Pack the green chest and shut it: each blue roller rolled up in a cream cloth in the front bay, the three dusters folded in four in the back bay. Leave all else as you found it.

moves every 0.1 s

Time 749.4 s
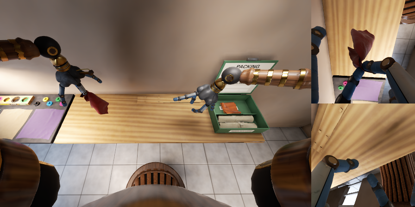C557 R561661353459591500499499400035t500472678i644500658m500527678r357500660e662554290 L395636362500600501576500434000t500511676i615500677m500491674r384500677e340530280 E500556

R482499501501500509500r497500497 L531484489500495500500
R483499500500500510500r497500497 L531485490500496500500
R484500500500500510500r497500497 L530487491499496499500e506498513
R484500501500500509500r495500496 L530489491499495499500e501513513
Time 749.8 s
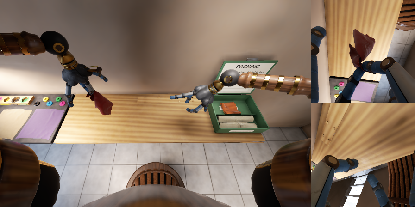C557 R553661354447585500499500400036t500472679i646500657m500527679r360500663e663563288 L409629358500600500580500440000t500511676i615500677m500491674r384500677e342526284 E500556

R483500501500500508500t500503499i499500501m500495498r495500496 L529492492500495500500e502513515
R483500501501500508500t500501500i500500499m500499500r494500495 L529493493500496500500e507503518
R484500501501500508500t500503499i499500501m500495498r497500497 L532493493500497499500e511496520
R484501500500500508500t500500501i501500499m500502501r498500498 L535493493500497499500
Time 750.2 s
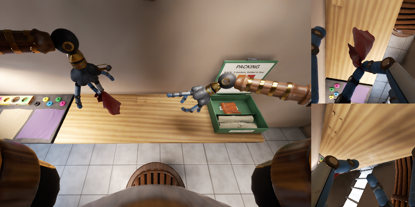C557 R545661355437577500500500400032t500474678i643500660m500525678r355500659e663573287 L422626355500600500584500445000t500511676i615500677m500491674r384500677e345527290 E500556

R483502500500500508500i504500497 L536494493500496500500
R482502500500500508500i502500498m500502501 L536494493500496500500
R482502500500501508500r496500497 L536494494500496499500e516503526
R483501500500501507500 L536495494500496499500e513517528
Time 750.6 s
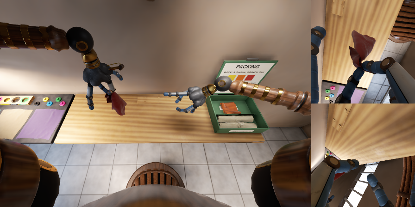C557 R537662355428569500499500400033t500473679i646500658m500526678r356500659e661584286 L438624353500600501587500451000t500511675i615500677m500491674r384500677e351525300 E500556

R483501500500500507500r498500498 L535495494500497499500e515518529
R483502501501500508500t500501499 L534495495500497500500
R484502500501500508500t500501500 L532495495500496500500
R486502500500500508500m500499500 L531496495500496499500
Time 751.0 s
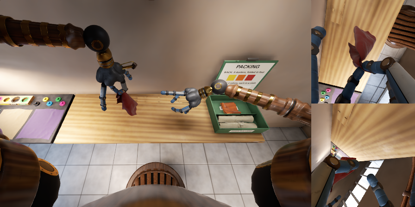C557 R530662356421561500500500400032t500474679i646500658m500526678r354500657e659594285 L453622351500600500590500456000t500511675i615500677m501491674r384500677e359528312 E500556

R487502500500500508500 L528496495500497499500
R488502500500500507500t500501500 L524497496500497499500
R490501500500501507500 L520497497500496500500
R492501499500501508500 L516498497500496500500
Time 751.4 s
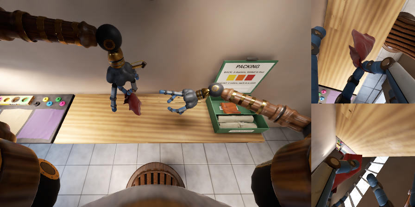C557 R524663356414551500499500400031t500475679i646500658m500525678r354500657e655605282 L464621350500600500592500461000t500511675i615500677m501491674r384500677e367526319 E500556

R495501499500500508500 L511499497500496499500
R497500499501500507500 L507499498500497499500
R498499499
R499500499500500501500 L500499499500499500500
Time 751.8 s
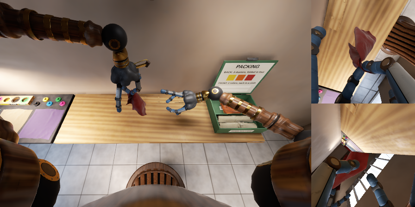C557 R523663356410543501499500400031t500475679i646500658m500525678r354500657e653614277 L468620349500600500594500465000t500511675i615500677m501491674r384500677e369526322 E500556

hold
hold
R499499499
hold
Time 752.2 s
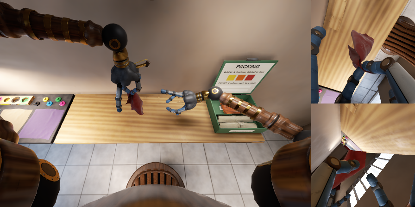C557 R523663356410543500499500400031t500475679i646500658m500525678r354500657e653614277 L468620349500600500594500465000t500511675i615500677m501491674r384500677e370526322 E500556

hold
hold
hold
R499499499 L498500498
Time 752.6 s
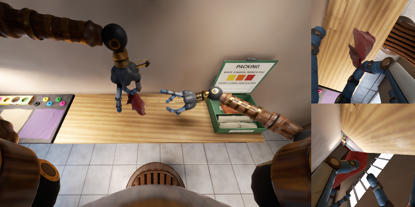C557 R523663356410543501499500400031t500475679i646500658m500525678r354500657e653614277 L468620349500600500594500465000t500511675i615500677m501491674r384500677e370526322 E500556

R498499499 L497500498
hold
hold
hold
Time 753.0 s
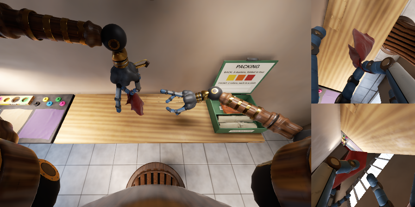C557 R522663356410543500499500400031t500475679i646500658m500525678r354500657e653614278 L467621349500600500594500465000t500511675i615500677m501491674r384500677e369526321 E500556

R500499499
hold
hold
hold
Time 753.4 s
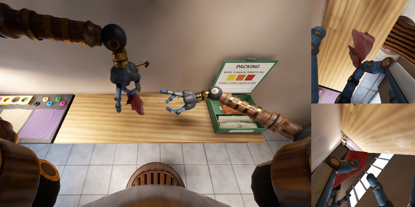C557 R522663356410543501499500400031t500475679i646500658m500525678r354500657e653614278 L467621349500600500594500465000t500511675i615500677m501491674r384500677e369526321 E500556

hold
hold
hold
hold
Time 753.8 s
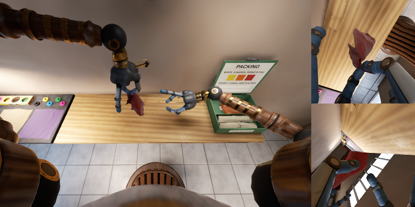C557 R522663356410543501499500400031t500475679i646500658m500525678r354500657e653614278 L467621349500600500594500465000t500511675i615500677m501491674r384500677e369526321 E500556

hold
hold
hold
hold
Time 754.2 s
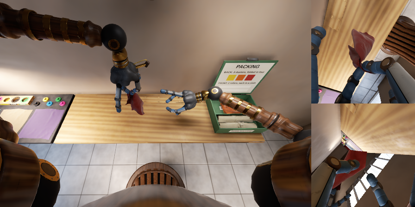C557 R522663356410543501499500400031t500475679i646500658m500525678r354500657e653614278 L467621349500600500594500465000t500511675i615500677m501491674r384500677e369526321 E500556

hold
hold
hold
hold
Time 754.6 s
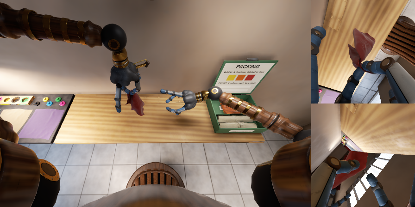C557 R522663356410543501499500400031t500475679i646500658m500525678r354500657e653614278 L467621349500600500594500465000t500511675i615500677m501491674r384500677e369526321 E500556

hold
R497500498500500502500 L499498500500506500500
R494500497500500504500 L499497501500511500500
R493500496500500505500 L500496502500513500500
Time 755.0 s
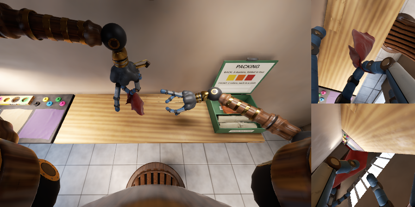C557 R521663356408540500499500400031t500475679i646500658m500525678r354500657e652616277 L467620350500600500591500458000t500511675i615500677m501491674r384500677e369526321 E500556

R492501495500500504500 L500496502500513500500
R492501495500500504500 L500496502500513500500
R491500495500500505500 L499495503501513500500
R491501495500500505500 L499495503501513500500
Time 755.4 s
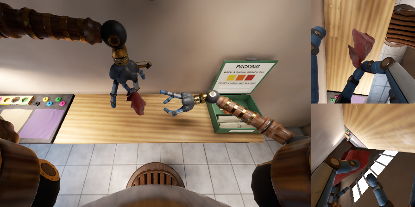C557 R518663355406533500499500400031t500475679i646500658m500525678r354500657e649622274 L467618351500600500580500440000t500511675i615500677m500491674r384500677e369528322 E500556

R490501494501500504500 L499495503500512500500
R490501494500500504500 L499495503500512500500
R490501495500500504500e489516495 L500494503500513500500
R490501495500500504500 L500494503500513500500
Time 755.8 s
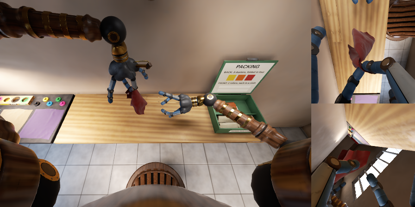C557 R514664353404527501499500400031t500475679i646500658m500525678r354500657e645629271 L467616353500600500567500426000t500511675i615500677m500491674r384500677e369529322 E500556

R490501495500500504500 L500495503500513500500
R490501495500500505500 L499495503500513500500
R490501495500500505500 L499495503500513500500
R490501494500500504500 L500495503500513500500
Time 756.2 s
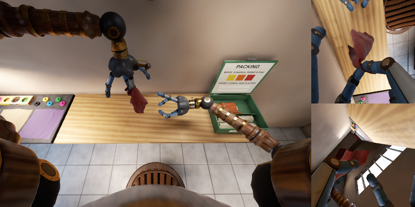C557 R509664351402520500500500400031t500475679i646500658m500525678r354500657e641635268 L467614355500600500551500414000t500511675i615500677m500491674r384500677e369530322 E500556

R491501494500500504500 L500494503501512500500
R491501495500500504500 L500494503501512500500
R491501495500500504500 L499495502500513500500
R491501495500500505500 L499496502500513500500
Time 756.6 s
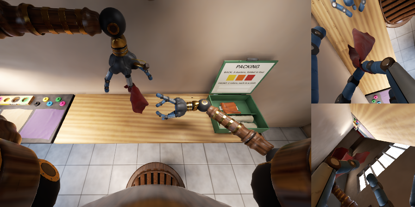C557 R505665349401514500500500400031t500475679i646500658m500525678r354500657e637640266 L467612357501600500533500406000t500511675i615500677m500491674r384500677e369531323 E500556

R492501495500500505500 L500496502500513500500
R493500496500500504500 L500496502500513500500
R493500496501500504500 L500496502500513500500
R494501496500500504500 L500496502501512500500
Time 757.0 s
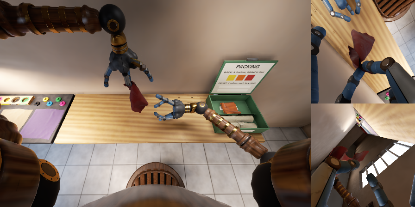C557 R502665348400507500500500400031t500475679i646500658m500525678r354500657e633645263 L467611358501600500513500401000t500511675i615500677m499491674r384500677e369532323 E500556

R495501497500500504500 L500497501501512501500
R496500497500500504500 L500497500500513501500
R496500497500500505500 L500498500500513500500
R497500498500500505500 L500498500500513500500
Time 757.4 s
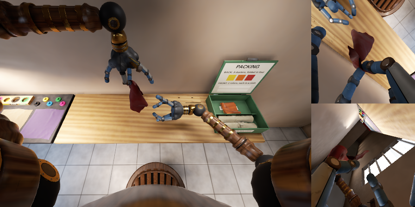C557 R500665347400501501499500400031t500475679i646500658m500525678r354500657e628649261 L467610359500600500494500400000t500511675i615500677m499492674r384500677e369534324 E500556

R498500498500500504500 L499498499500512500500
L499499499500507500500
hold
hold
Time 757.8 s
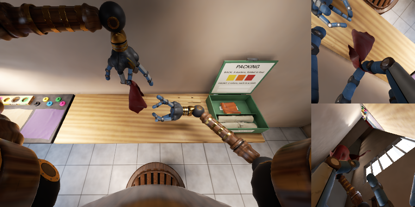C557 R500665347400497501499500400031t500475679i646500658m500525678r354500657e626651259 L467610359500600500482500402000t500511675i615500677m499492674r384500677e369535324 E500556

hold
hold
hold
hold
